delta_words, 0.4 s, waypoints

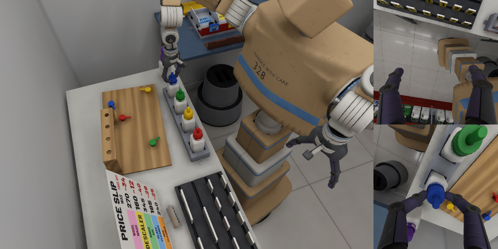R -63 878 859, 1 100 0, -70 0 -72, 29, tips 0 -23 146, 0 23 146. L 343 670 329, 0 100 0, -57 0 82, 126, tips 0 75 146, 0 -74 147. Base. Camera 1876, 0 83 56, 100 0 0

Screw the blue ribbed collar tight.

R right 0 tipaway 0 open 7t500495500i500505501 L right 0 tipaway 0 B499500500
